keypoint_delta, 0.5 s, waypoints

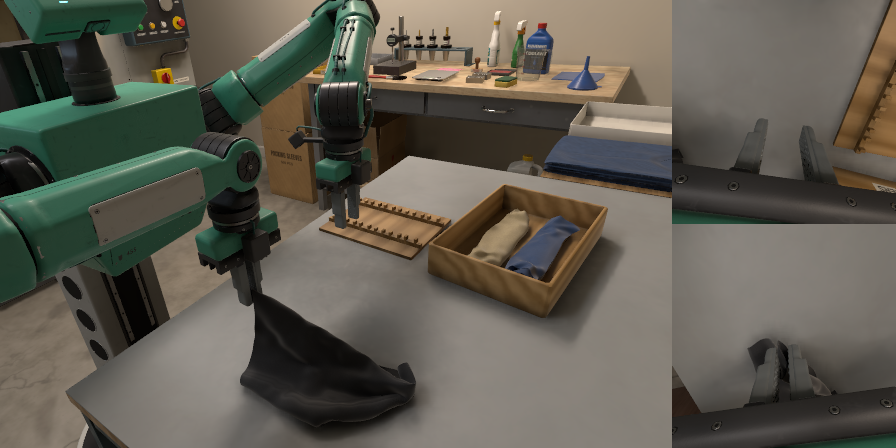R -154 396 526, 0 100 -1, 63 1 78, 10. L -3 378 724, 0 100 -1, 57 1 82, 33. Base. Camera 514, -3 48 88, 100 6 0

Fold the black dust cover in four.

R466485451502500504495499498 L473509451500499500500499500 B500500500
